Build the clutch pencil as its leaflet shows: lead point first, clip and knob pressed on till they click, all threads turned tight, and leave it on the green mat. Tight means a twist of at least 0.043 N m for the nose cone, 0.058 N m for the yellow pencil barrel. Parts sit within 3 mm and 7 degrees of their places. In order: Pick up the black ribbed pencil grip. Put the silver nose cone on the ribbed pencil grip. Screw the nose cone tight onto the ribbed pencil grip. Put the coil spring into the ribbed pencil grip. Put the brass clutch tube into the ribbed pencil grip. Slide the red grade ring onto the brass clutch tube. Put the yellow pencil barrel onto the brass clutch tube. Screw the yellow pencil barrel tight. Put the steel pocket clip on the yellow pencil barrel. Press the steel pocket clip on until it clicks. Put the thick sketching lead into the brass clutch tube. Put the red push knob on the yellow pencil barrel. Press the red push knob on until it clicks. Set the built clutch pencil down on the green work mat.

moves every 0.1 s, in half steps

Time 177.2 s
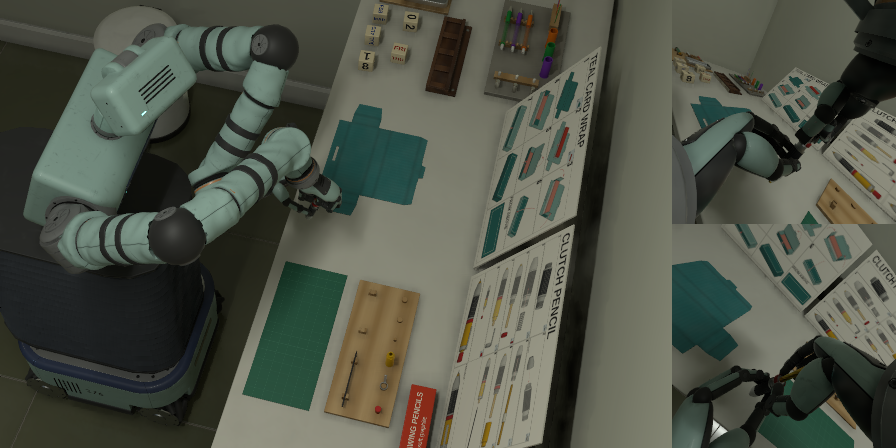C558 R501911515479597510595523477007t514523590i515547592m506537557e444846457 L498916517575526439437500422010t513473605i518450605m503451605e479857567

Rt499500500i500499500
Rt500499500i500501500
Rt500498500i500502499
Rt500497500i500503499
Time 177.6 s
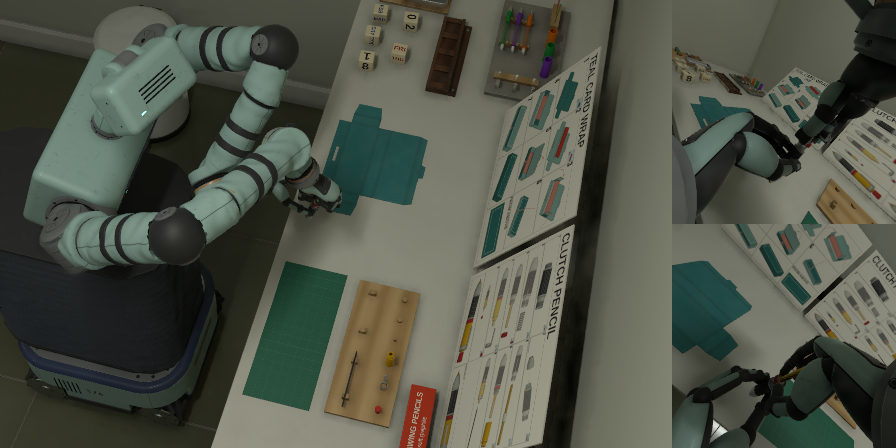C558 R501911515479597510595523477008t514522590i515548592m506537557e444846457 L498916517575526439437500422010t513473605i518450605m503451605e479857567

Rt500496501i500503500
Rt499495500i498510500m500500502
Rt500497500i499509500m500500504
Rt500500499i499507500
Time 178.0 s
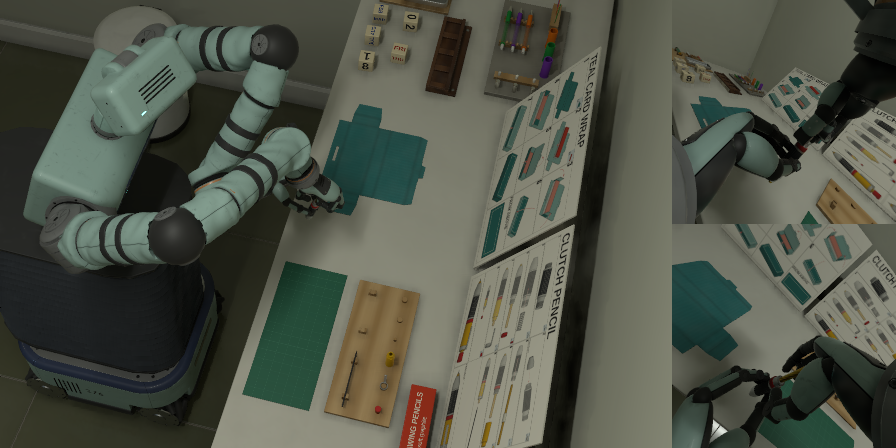C558 R501911515479597510595523477018t514517591i514556591m506537559e444846457 L498916517575526439437500422010t513473605i518450605m503451605e479857567

Rt501503500m499500503
R496498498t500503500
R497498494m500500502
R494498485
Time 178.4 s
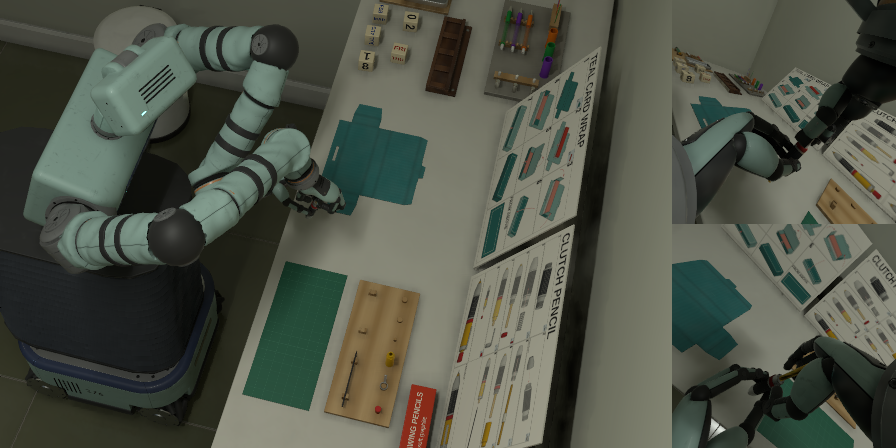C558 R501912514479597510595523477016t514519590i514559591m505537562e444846456 L498916517575526439437500422010t513473605i518450605m503450605e479857567

R491498475
R490498469
R490498467
R489498473
